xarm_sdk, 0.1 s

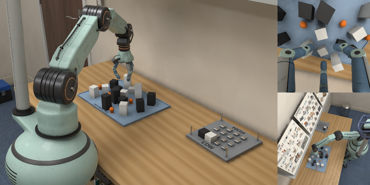R 537 363 124, -1 -1 -100, 21 98 -1, 54, tips 0 -35 146, 30 17 147, -30 17 147. Base. Camera -468 -1102 897, 54 72 -44, 79 -61 -3
arm.set_servo_cartesian([537.4, 363.4, 123.5, -179.4, -0.5, 168.0])
arm.set_gripper_position(321)
arm.move_thumb(0.0, -35.1, 146.5)
arm.move_index(30.1, 17.5, 146.7)
arm.move_middle(-30.0, 17.1, 146.5)
base.move(0.0, 0.0, 0.0)

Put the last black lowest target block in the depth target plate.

arm.set_servo_cartesian([536.6, 392.1, 119.5, -180.1, -0.4, 177.0])
arm.move_thumb(0.0, -34.4, 147.1)
arm.move_index(29.4, 16.9, 146.7)
arm.move_middle(-30.0, 17.0, 146.8)
